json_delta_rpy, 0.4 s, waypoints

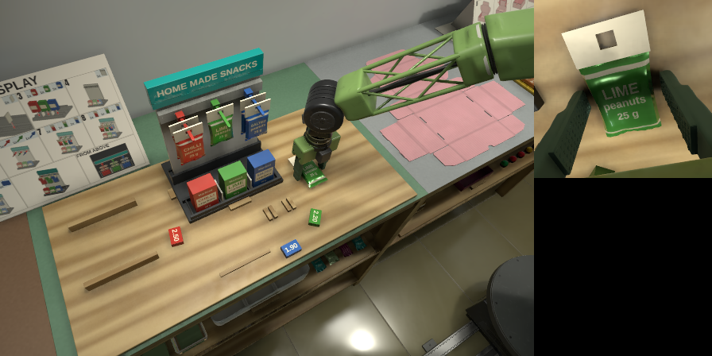R 1033 -32 23, 0 -1 -100, -75 -66 0, 71. Base. Camera 1066 561 806, 8 -57 -82, -98 -21 5

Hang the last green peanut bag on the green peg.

{"arm": {"position": {"x": -0.9, "y": -0.2, "z": 0.4}, "grip": 0.51}, "base": {"forward": 0.3, "left": 0.3, "turn_left": 0.0}}
